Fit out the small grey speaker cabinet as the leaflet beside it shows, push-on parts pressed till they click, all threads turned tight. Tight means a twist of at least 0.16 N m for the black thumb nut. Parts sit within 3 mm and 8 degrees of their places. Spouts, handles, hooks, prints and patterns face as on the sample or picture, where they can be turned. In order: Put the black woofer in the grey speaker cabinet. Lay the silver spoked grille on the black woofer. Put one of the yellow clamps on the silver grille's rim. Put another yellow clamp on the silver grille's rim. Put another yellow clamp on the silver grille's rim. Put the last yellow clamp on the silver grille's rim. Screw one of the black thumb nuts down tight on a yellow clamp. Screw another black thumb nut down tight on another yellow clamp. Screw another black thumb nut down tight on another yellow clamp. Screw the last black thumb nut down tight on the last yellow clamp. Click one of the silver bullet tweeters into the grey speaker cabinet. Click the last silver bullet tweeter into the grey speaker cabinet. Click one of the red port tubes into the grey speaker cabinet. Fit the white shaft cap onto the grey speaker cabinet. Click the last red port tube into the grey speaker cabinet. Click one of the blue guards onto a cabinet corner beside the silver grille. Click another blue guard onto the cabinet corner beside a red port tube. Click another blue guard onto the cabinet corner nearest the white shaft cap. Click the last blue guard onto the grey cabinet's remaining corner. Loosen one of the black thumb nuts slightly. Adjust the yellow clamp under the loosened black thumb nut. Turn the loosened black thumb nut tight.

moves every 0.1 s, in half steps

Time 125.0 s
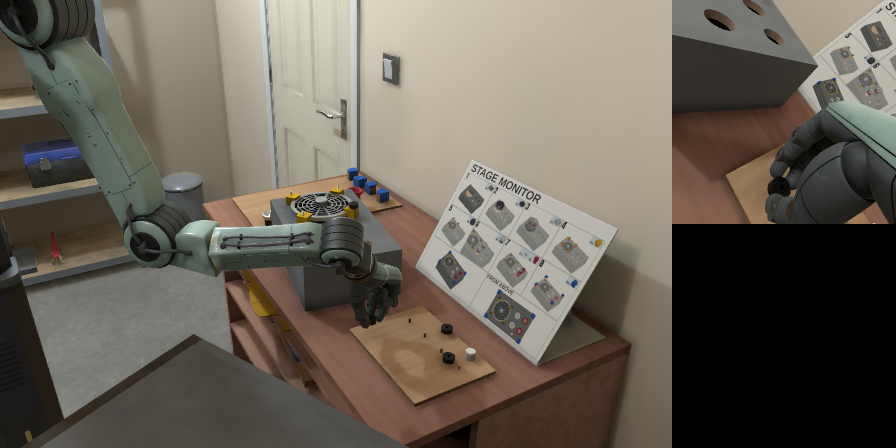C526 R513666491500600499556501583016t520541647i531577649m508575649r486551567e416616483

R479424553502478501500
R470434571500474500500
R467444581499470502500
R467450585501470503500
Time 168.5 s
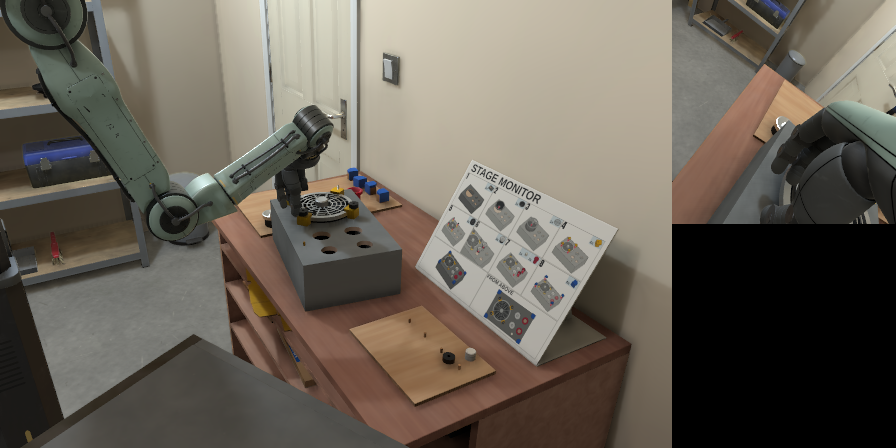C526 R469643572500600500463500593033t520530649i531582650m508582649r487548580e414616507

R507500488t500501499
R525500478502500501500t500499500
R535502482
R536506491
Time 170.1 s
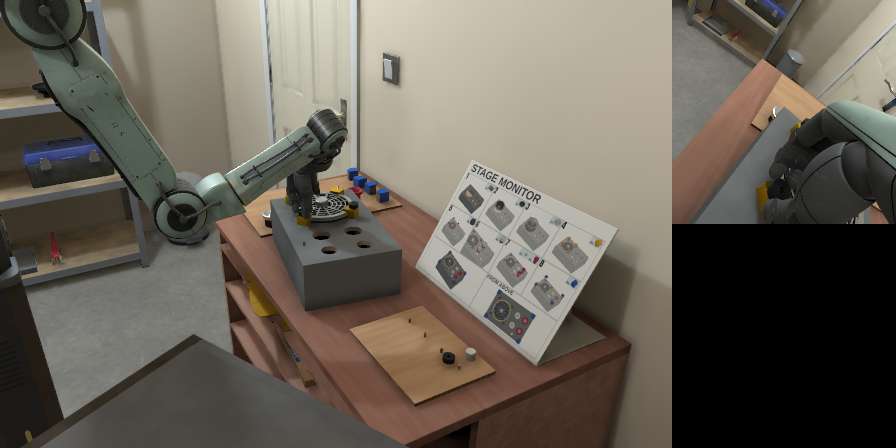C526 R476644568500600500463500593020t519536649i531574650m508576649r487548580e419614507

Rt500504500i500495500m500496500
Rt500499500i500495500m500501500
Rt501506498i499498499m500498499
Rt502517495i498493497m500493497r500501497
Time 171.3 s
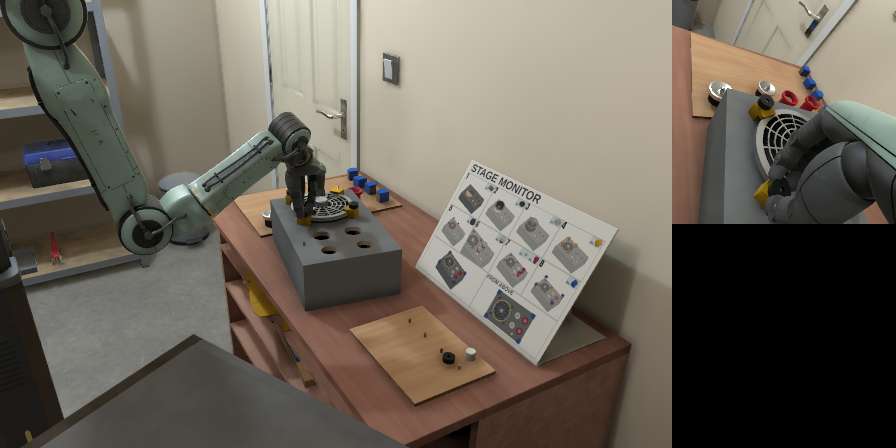C526 R476644568499600500533500594014t519540648i531572649m507574649r487549571e403620501

R502500501499574497500r500501497
R502500501498572499500
R503500499500568500500r500501498
R503500499500566500500
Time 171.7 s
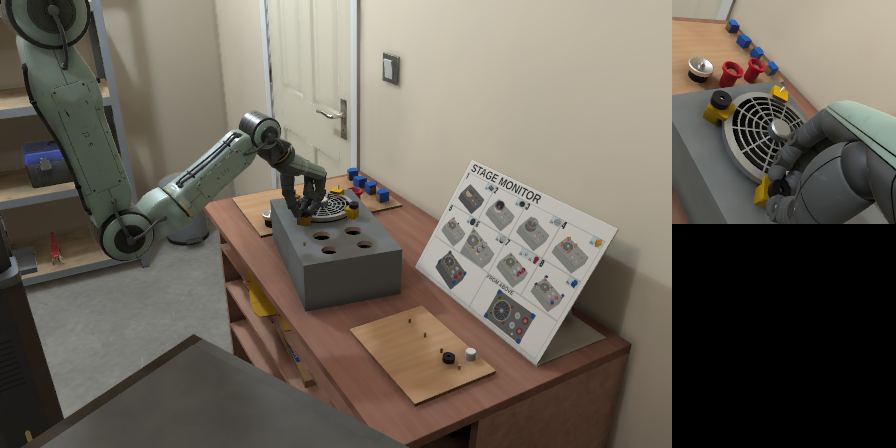C526 R476644568500600500577500564013t518540648i531571649m508574649r486551568e393621498

R503500499500566500500
R503500499500566500500
R501500498500568500500
R501500498498570499500t507523492i498490497m499489495r500501500
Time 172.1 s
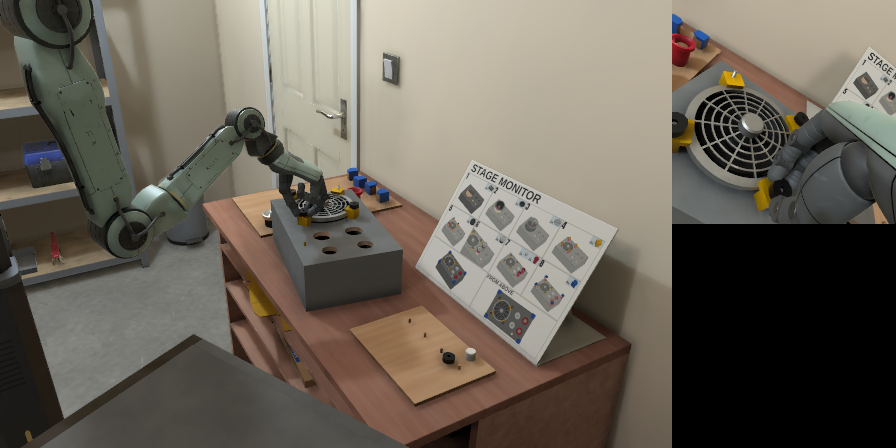C526 R476644568500600501598500519013t515541647i531570649m508574649r486551567e392621500

R501500498497574501500t508520494i498492498m499490496
R502500497499574502500t509519494i498493498
R502500497500548500500t510520493i497492497m499489495
Rt512523492i497491497m499488495
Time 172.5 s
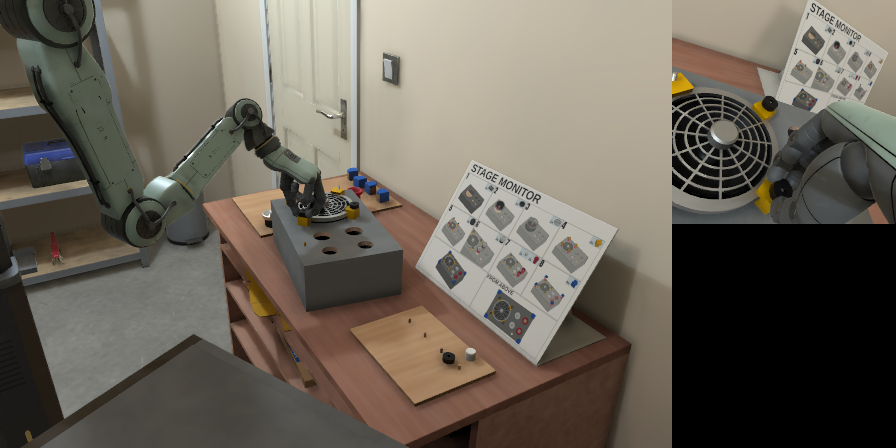C526 R476644569501600501597499477012t514541647i531570649m507574649r486552567e396620507

R500500496499504502500t513526491i497490496m500486494
hold
hold
Rt514526491m499486494
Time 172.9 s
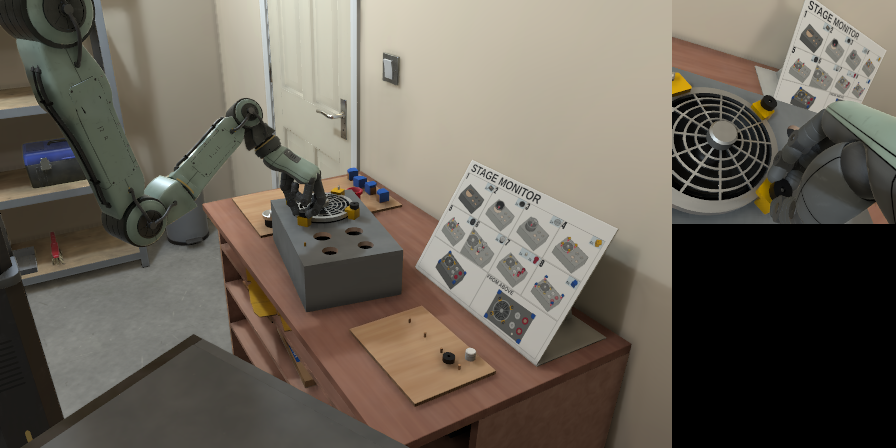C526 R476644568500600500597500477012t514541648i531570649m508574649r486552567e397620508

Rt511521493i498491497m499489495
R501498498t504508498i499497499m500496498
Rt499500500i500501500m501500500
Rt500499500m500501500
Ri500501500
Rt501500500i500501500m500501500
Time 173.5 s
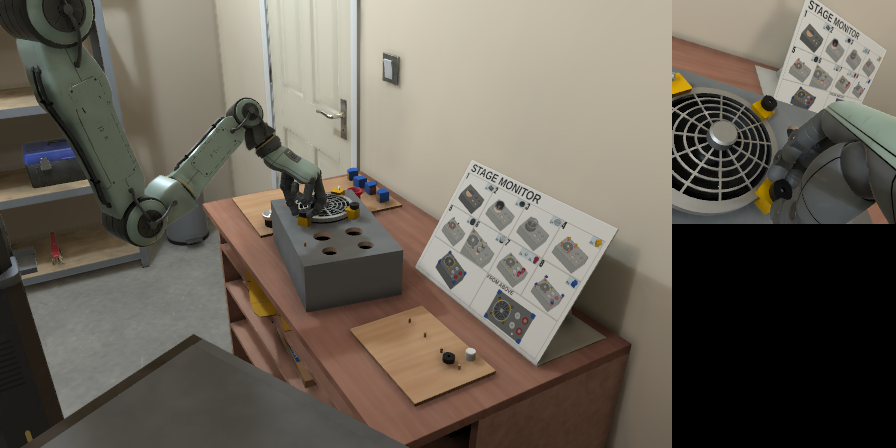C526 R476644568500600500597500476016t513538648i531571649m508576650r486552567e397620508

Rt501498500i500503500m500502500
Rt503493500i500509500m500506500r500499503
Rt505489500i500513500m500510500r500497507
Rt504492500i499510500m500506500r500497508
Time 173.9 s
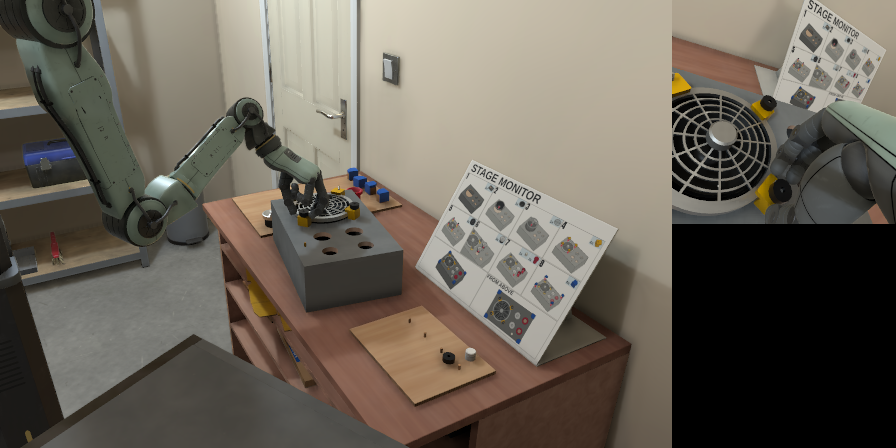C526 R476644568500600500597500476034t517530648i531582649m508585650r487549572e397620508

Ri499504500m500502500r500498507
Rt502500500m500498500r500500505
Rt501500501
Rr500500502
R499500497
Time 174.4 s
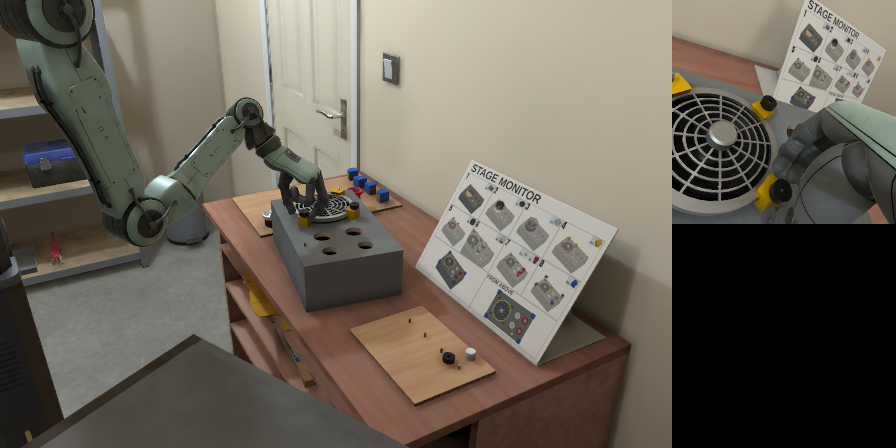C526 R476644568500600500597500476037t519528649i530584649m508584650r487549579e397620508

R500500496498496499500
R500500496498470499500
R501500498500440500500
R500500500500430500500
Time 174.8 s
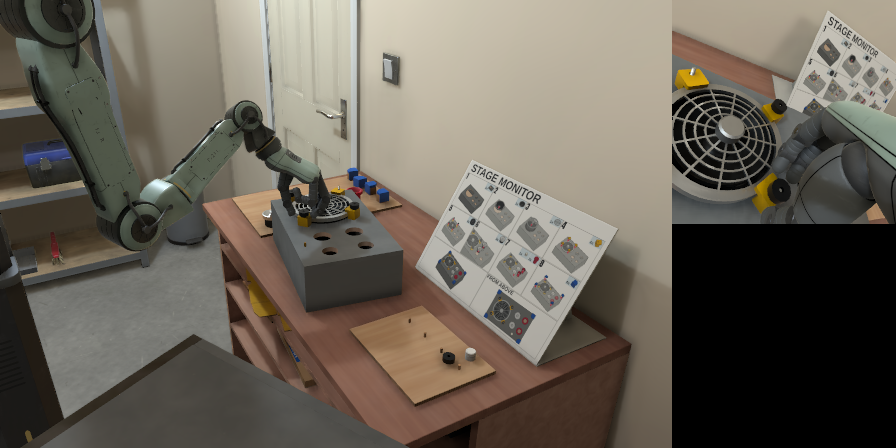C526 R476644568500600499600500499037t519528649i530584649m508583650r487548579e394621504

R500498500500430500500
R500500500502430501500
R500500500503432499500
R500500500503434499500
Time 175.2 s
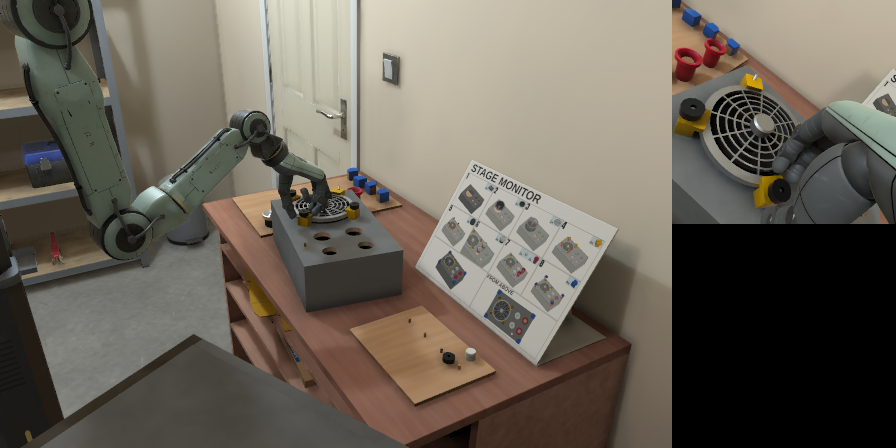C526 R476644567500600499587500550037t519528649i530584649m508583650r487548579e392621498

R500498500501454498500
R501498498500480500500
R500500500
hold
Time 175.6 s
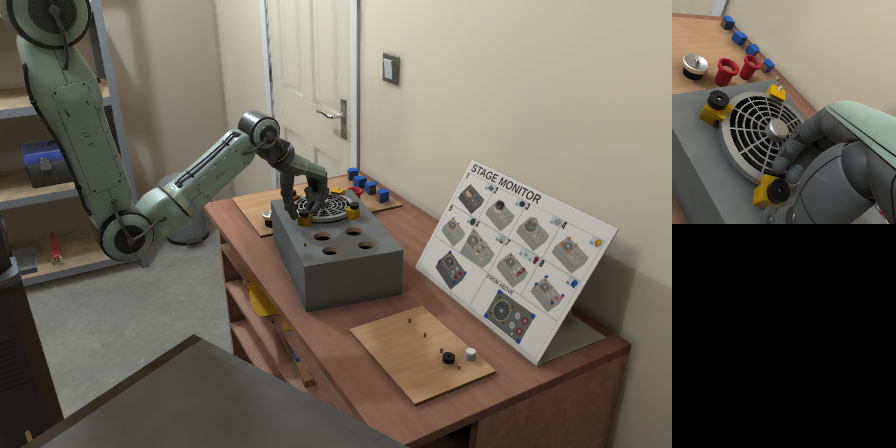C526 R476644567500600499574500567037t519528649i530584649m508583650r487548579e393621498

hold
hold
Rt501503500m500498500
Rt501505500i500497500m500495500
R501500498t500505500
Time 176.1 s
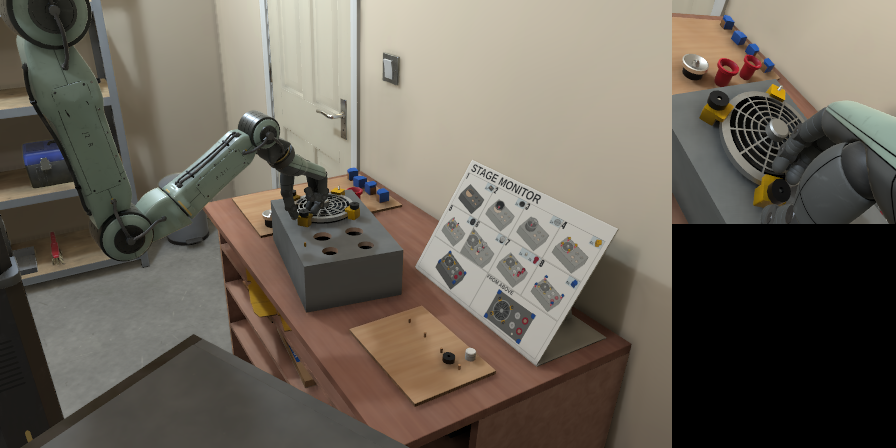C526 R476644567500600500574500567032t519531649i530583649m508581650r487548579e393621498

Rt500505500i500497500m500495500
Rt500504500i500497500m500495500
Rt500504500i500497501m500495500
Rt500504500i500497501m500495500
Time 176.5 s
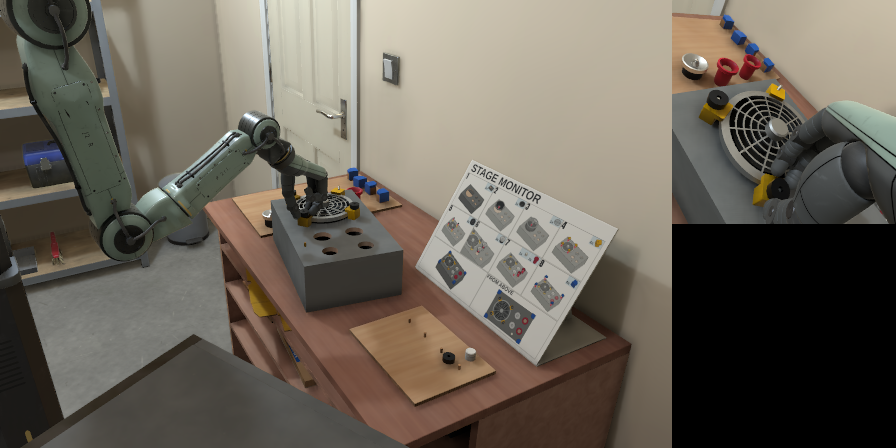C526 R477644567500600500574500567022t520536649i530579650m508575650r487548579e393621498

Rt500504500i500496500m500495500
Rt500499500i500494500m500501500
Ri500494500m500501500
Ri500497500
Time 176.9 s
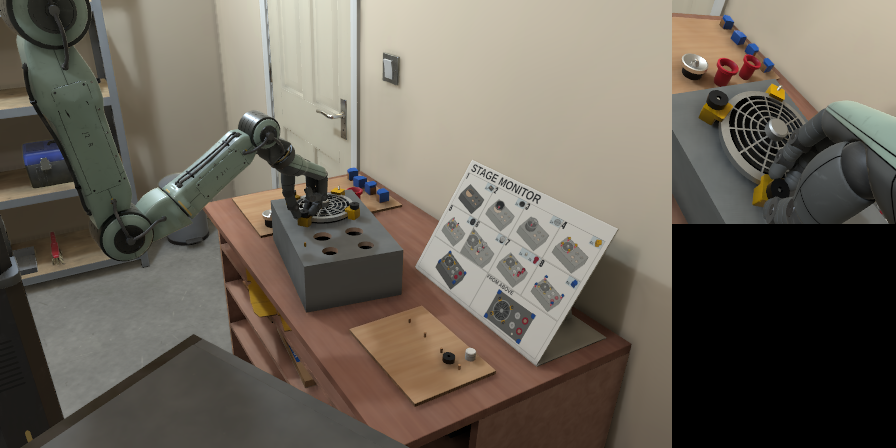C526 R477644567500600500574500567019t520536649i531574651m508574650r487548579e393621498

Rt501511497i499496498m500494498r500500499
Rt502521494i499492496m499490496r500500497
Rt501517495i499492497m499492497r500500496
R500500500500508500500t502519494i498490496m499491496r500500496
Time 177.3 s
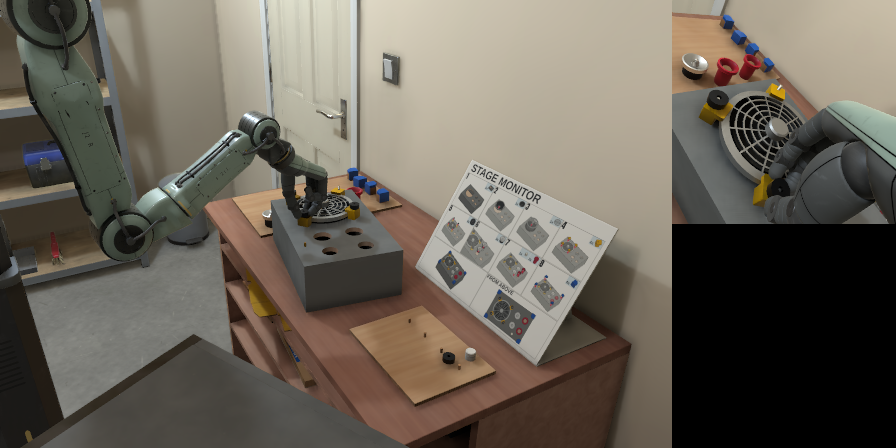C526 R476644567500600500574500567016t520539648i531575650m508572650r487548577e393621498

R500500500500534500500t502522493i498488496m500490496r500500497
R500500500500558500500t503523493i498487496r500500497
R500500500500566500500t505526491i497486496m500488495r500501497
R500500500500568500500t507524492i498490497r500501497
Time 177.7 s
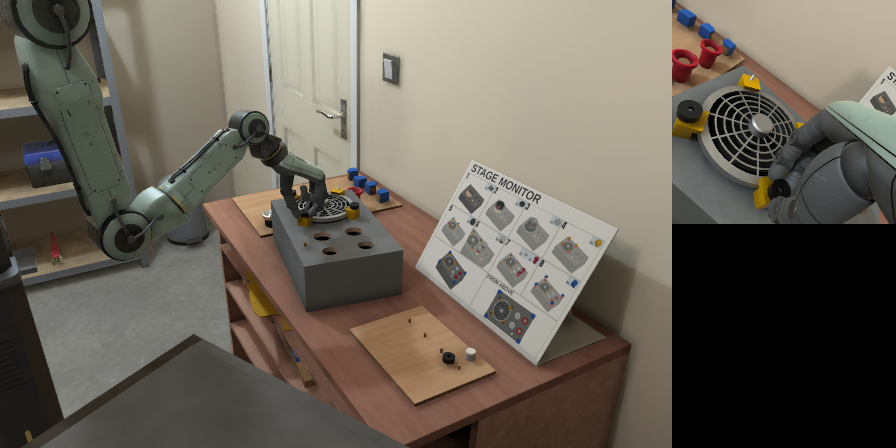C526 R476644567500600500593500536014t515540648i531572649m509573650r487549572e392621499

R501500498500570500500t509524492r500501497
R501500498498574499500t512527490i498490496m498484493r500501497
R500500496497576501500t515532488i498489496m497481491
R501500498500562500500t516532488r500501498
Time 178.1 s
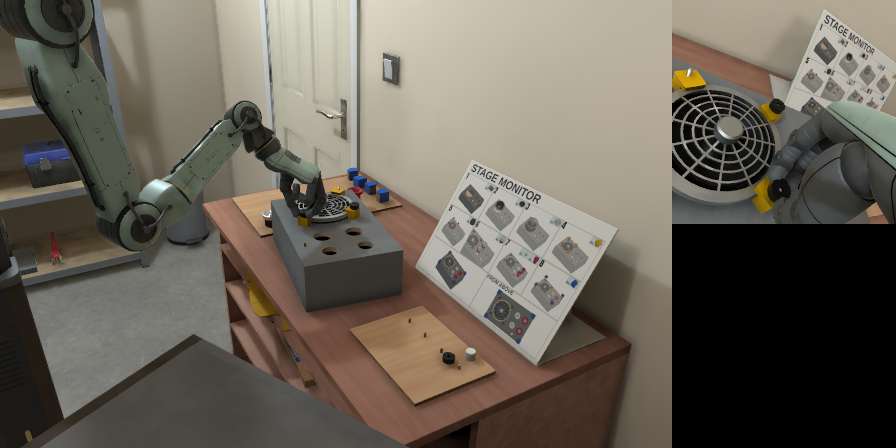C526 R476644567501600500599499483011t511541647i532570649m508572650r487550569e396620506

R501500498500542500500t517531488i497488495r500502499
R500498496499532502500t518531488
R500500496499530502500t520531488
R500500496499530502500
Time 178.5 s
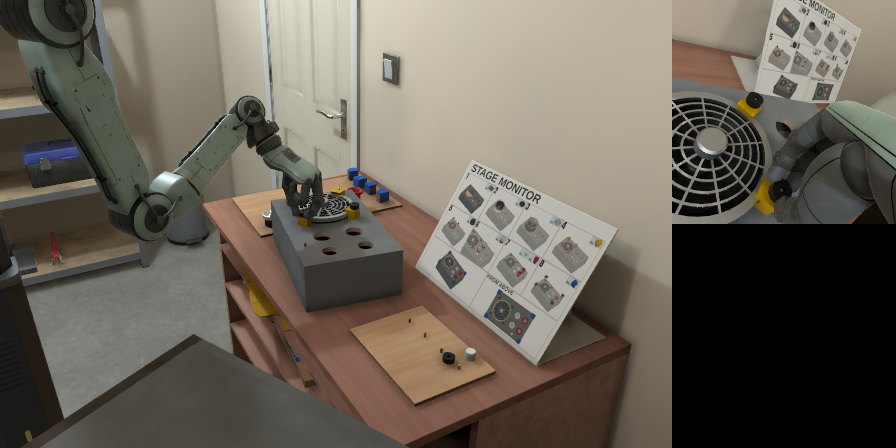C526 R476644568501600500590499457010t510542647i532568648m507573650r487552568e399618512

R499498494499530502500t522531487i496491496m500482491
R500500493500520500500
hold
R500498493501504503500t524531487i497490496m499481491
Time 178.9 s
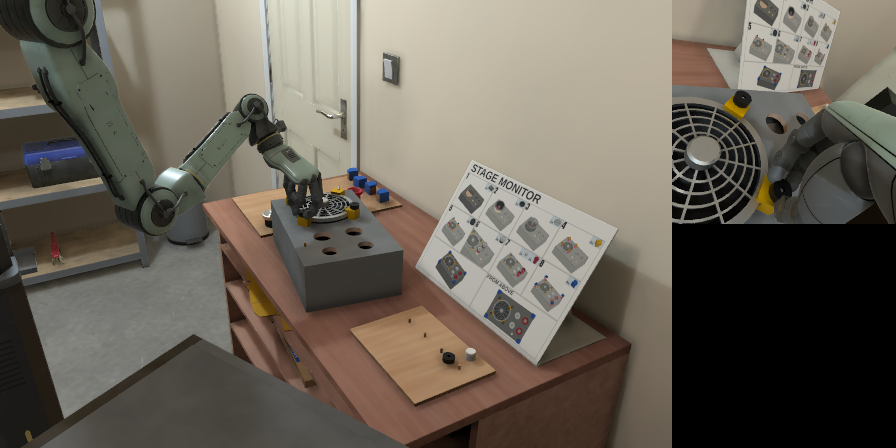C526 R476644568501600500584499446010t510542647i532569648m508574650r487552568e401617515

hold
hold
Rt524531487i496489496
hold
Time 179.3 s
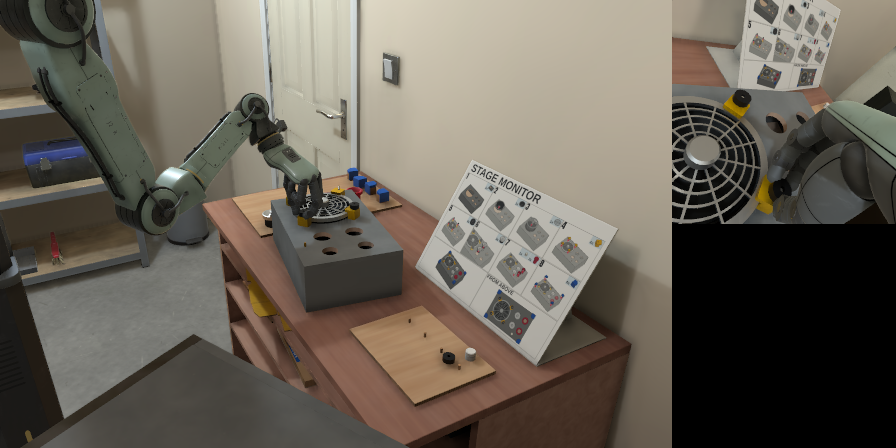C526 R476644568500600500584499446011t512542647i532569649m508574650r487552568e401617515

hold
Rt511519494i497492497m499489495
Rt497502499i500498499m500499500
Rt496500499i500499499m500501500
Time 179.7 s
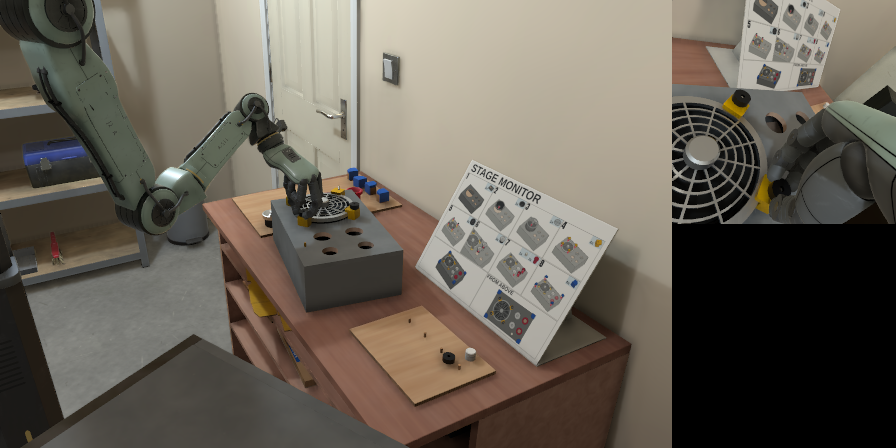C526 R476644568500600500584500445013t514540648i532570649m508574650r487552568e401617515

R500498496i500501500
Rt499501500m500501500
Rt500501500i500502500m500501500
Rt500497500i500505500m500505500
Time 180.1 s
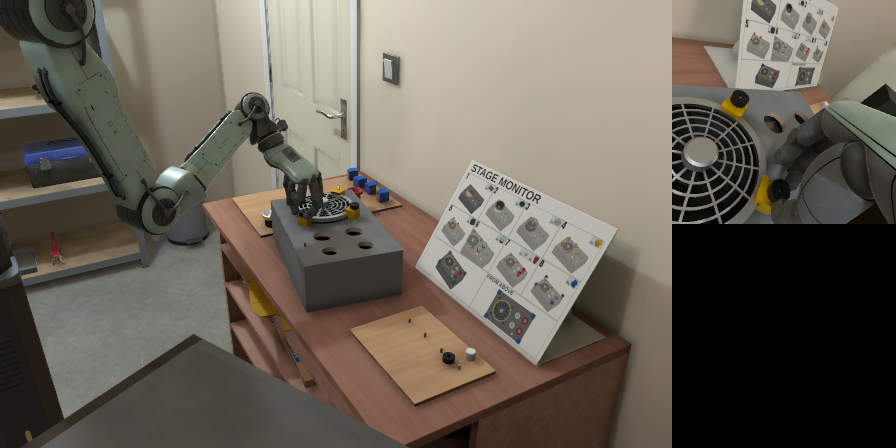C526 R476644568500600500583500444017t512538648i533572649m508576650r487552568e401617516

Rt504491500i500510500m500508500r500498505
Rt507488500i500514501m500509500r500499506
Rt506493501i498509501m500505500r500499506
Ri498502501m500501500r500499506
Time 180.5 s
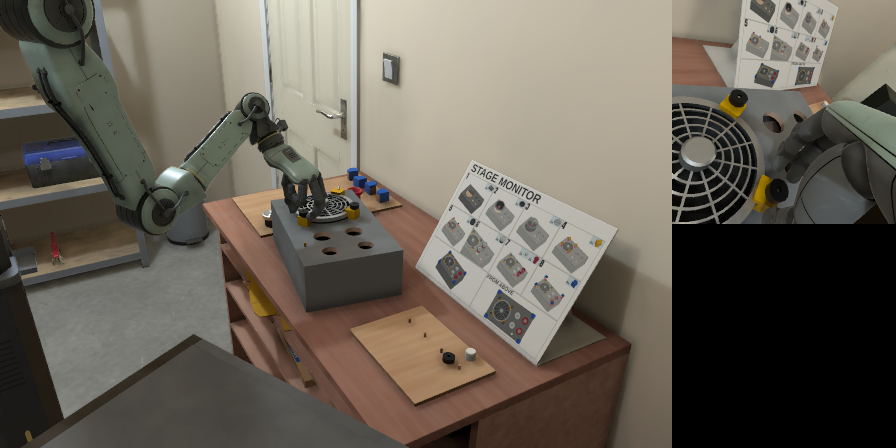C526 R476644567500600500583500444038t518528649i532586650m508585650r487550574e401617516

Rr500498505
R500498500t501501500r500498504
R501482498500498500500r500499502
R504466493500494500500
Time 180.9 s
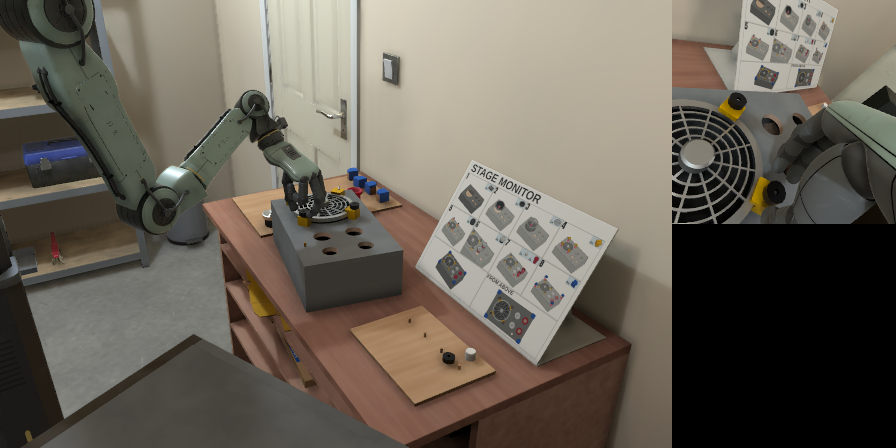C526 R477641567500600500584500446037t519528649i531584650m508584650r487548579e402617516

R524464468500484500500
R546472441500472500500i500499500m500499500
R556484424500466500500t500501500
R559492419500466500500i500499500
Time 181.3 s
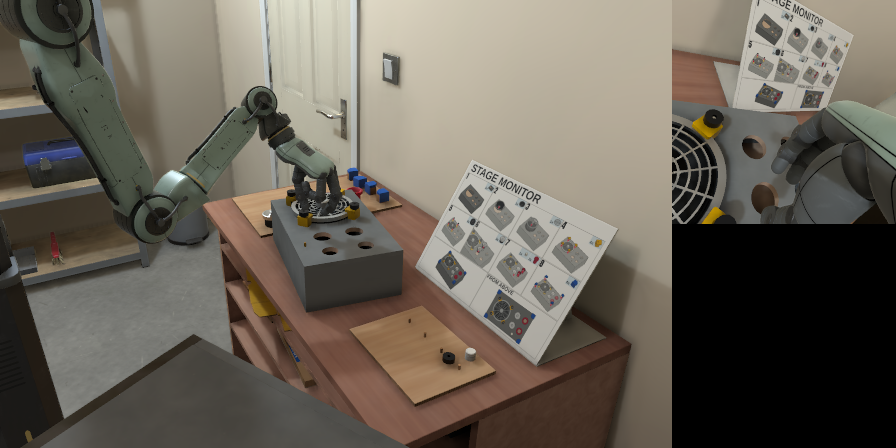C526 R486636554500600500593500464035t519529649i531583650m508583650r487548579e402619510

R559498423501464498500
R557502427499464497500
R553502429499464497500
R552504431498464499500
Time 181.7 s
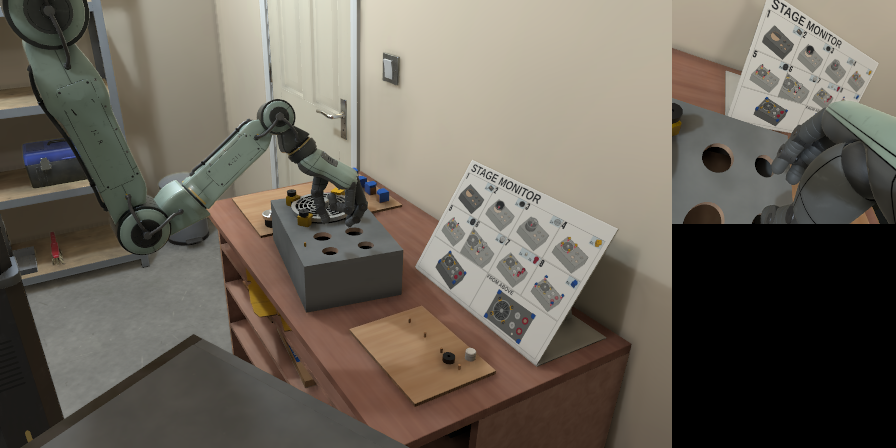C526 R499636538500600500600500492035t519529649i531583650m508583650r487548579e401620501

R554504432500464500500
R554504432501464498500
R551506433499466497500
R550508434499466497500
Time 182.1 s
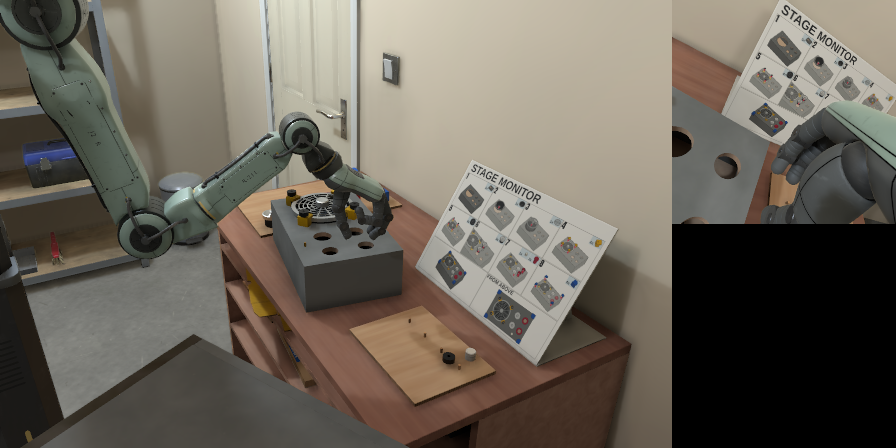C526 R510637523500600500598500519035t519529649i531583650m508583650r487548579e406619497

R550508434500464500500
R550506434500464500500
R551508433500464500500
R551510433498464499500
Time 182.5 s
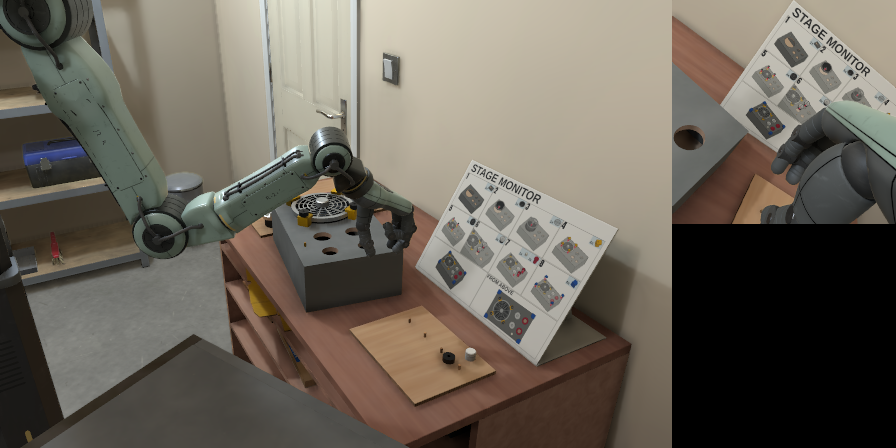C526 R522639508500600500589500545035t519529649i531583650m508583650r487548579e416616492

R551510433499464497500
R551510433501464498500
R552512431500464500500
R555514430498466499500
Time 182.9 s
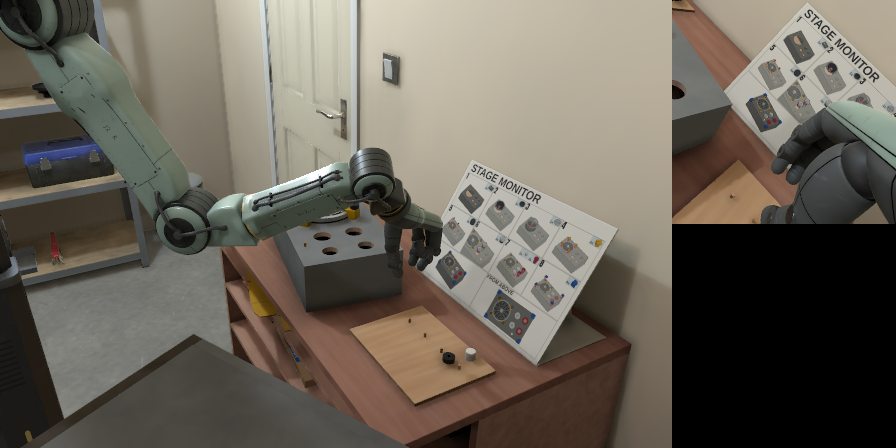C526 R533642493500600500573500568035t519529649i531583650m508583650r487548579e431610484

R552514434498468499500
R548514438500470500500
R542514443500474500500
R535516451498478499500
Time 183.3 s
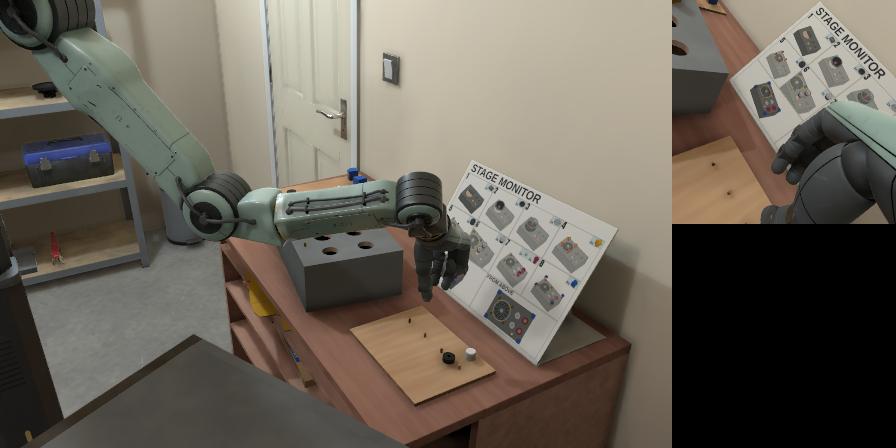C526 R543645480500600500556500583035t519529649i531583650m508583650r487548579e446599475

R533518457498482499500
R531518461498484499500
R524520468500486500500
R515520479500490500500
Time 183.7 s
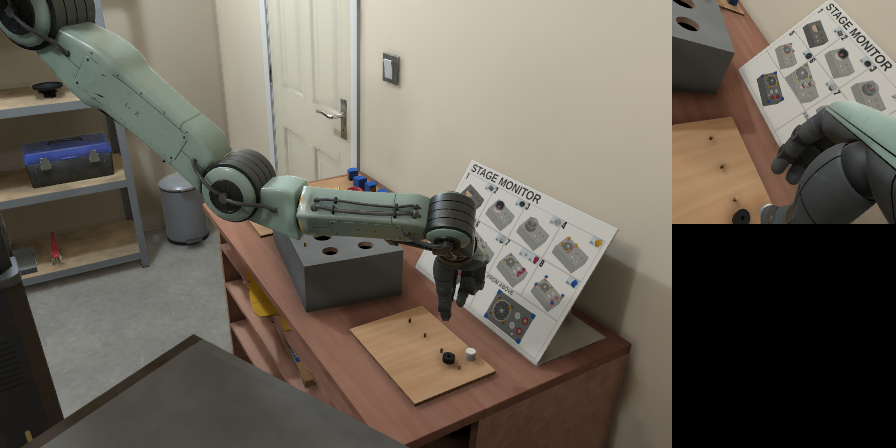C526 R549650472499600500546500589035t519529649i531583650m508583650r487548579e457587468

R507512493499494497500
R501502498
hold
hold
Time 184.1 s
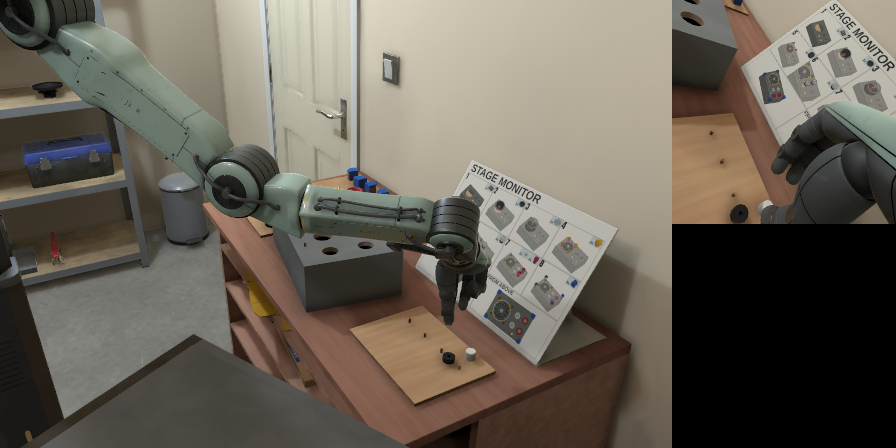C526 R550651471501600500544500590035t519529649i531583650m508583650r487548579e459584467

R500504500
R500514500e500512500
R499528502e500528500
R499542502e502536501
